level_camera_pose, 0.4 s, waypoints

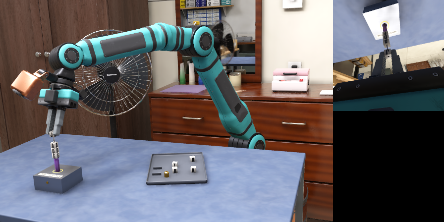R -346 300 1113, -16 90 -40, 92 -1 -39, 15. Base. Camera 470, -1 22 97, 100 5 0
R413575528484590460592499461015 B500500500

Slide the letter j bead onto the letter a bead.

R413579528484590460592499461000
